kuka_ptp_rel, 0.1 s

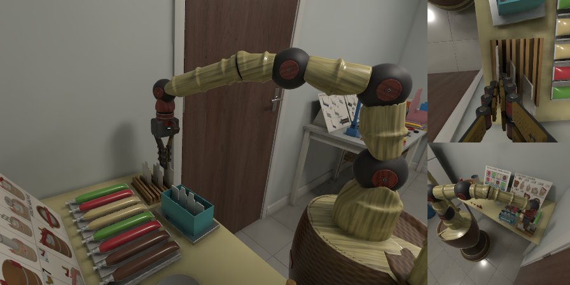R joints 10 13 60 38 0 68 30, 706 -123 110, 0 0 -100, 65 76 0, 2. Torso joints 89. Base. Camera 392 662 540, 15 -92 -37, -98 -19 7

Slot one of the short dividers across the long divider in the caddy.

PTP_REL {A1 -0.01, A2 -0.42, A3 -1.51, A4 -0.05, A5 0.00, A6 1.99, A7 0.01}
GRIP(0.0)
